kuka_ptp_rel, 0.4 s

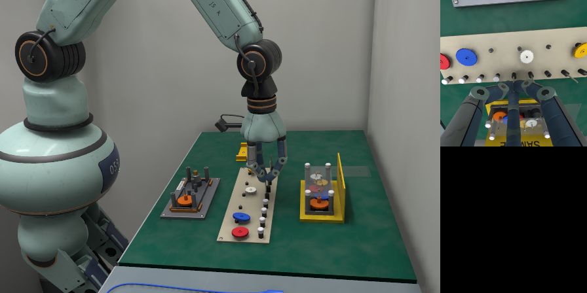R joints 19 38 101 4 35 -70, 466 -171 67, 0 0 -100, 68 73 0, 0, tips 0 -8 146, 7 4 147, -7 4 147. Torso joints 291. Base. Camera 426 -980 475, -6 92 -38, 100 3 -8

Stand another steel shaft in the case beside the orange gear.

PTP_REL {A1 1.58, A2 -7.17, A3 8.20, A4 0.37, A5 -1.15, A6 11.68}
